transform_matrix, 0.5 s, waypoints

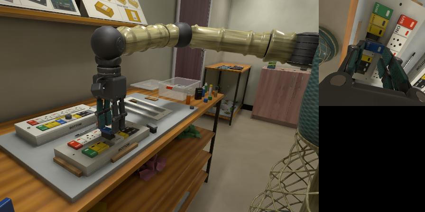R 836 -154 885, -1 -1 -100, 73 -69 0, 41. Base. Camera 841 389 1138, -26 -91 -34, -97 25 5
matrix: 0.686 0.728 -0.005 0.836 0.728 -0.686 -0.010 -0.154 -0.011 0.003 -1.000 0.885; gripper: 0.041
base: 0.000 0.000 0.000

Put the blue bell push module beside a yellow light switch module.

matrix: 0.733 0.681 -0.001 0.837 0.681 -0.733 -0.001 -0.140 -0.001 0.000 -1.000 0.879; gripper: 0.031
